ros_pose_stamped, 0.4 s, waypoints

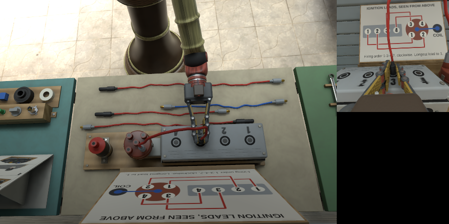R 901 -27 136, 95 -28 -10, -29 -96 0, 17. Camera 1055 -133 882, -34 4 -94, 31 95 -7
pose: {position: {x: 0.9005, y: -0.0265, z: 0.1360}, orientation: {x: 0.733, y: -0.107, z: 0.664, w: 0.097}}
gripper: {position: 0.0169}

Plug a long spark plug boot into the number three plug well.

pose: {position: {x: 0.8978, y: -0.0258, z: 0.1360}, orientation: {x: 0.735, y: -0.107, z: 0.663, w: 0.096}}
gripper: {position: 0.0271}
